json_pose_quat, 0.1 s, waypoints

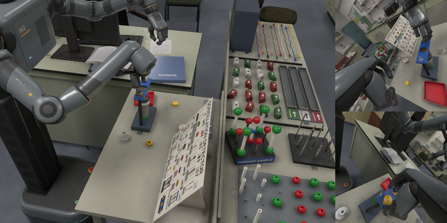R 521 9 241, 0 1 -100, -42 91 1, 45, tips 16 16 123, 26 77 125, 6 77 125, -13 40 66. L 546 292 312, 0 0 -100, -77 64 -1, 11, tips 17 -27 107, 26 -65 109, 6 -44 75, -13 -40 66. Base. Camera 814 -923 958, -13 74 -66, 98 18 2
{"right": {"position": [0.521, 0.009, 0.241], "rotation": [0.000, 0.217, -0.976, -0.003], "gripper": 0.045, "thumb": [0.016, 0.016, 0.123], "index": [0.026, 0.077, 0.125], "middle": [0.006, 0.077, 0.125], "ring": [-0.013, 0.040, 0.066]}, "left": {"position": [0.546, 0.292, 0.312], "rotation": [0.002, -0.423, 0.906, -0.002], "gripper": 0.011, "thumb": [0.017, -0.027, 0.107], "index": [0.026, -0.065, 0.109], "middle": [0.006, -0.044, 0.075], "ring": [-0.013, -0.040, 0.066]}, "base": [0.000, 0.000, 0.000]}

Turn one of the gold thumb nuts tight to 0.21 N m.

{"right": {"position": [0.526, 0.012, 0.241], "rotation": [0.000, 0.255, -0.967, -0.002], "gripper": 0.044, "thumb": [0.016, 0.017, 0.124], "index": [0.026, 0.076, 0.125], "middle": [0.006, 0.076, 0.125], "ring": [-0.013, 0.040, 0.067]}, "left": {"gripper": 0.012, "thumb": [0.017, -0.026, 0.107], "index": [0.025, -0.065, 0.109], "middle": [0.006, -0.044, 0.074]}}
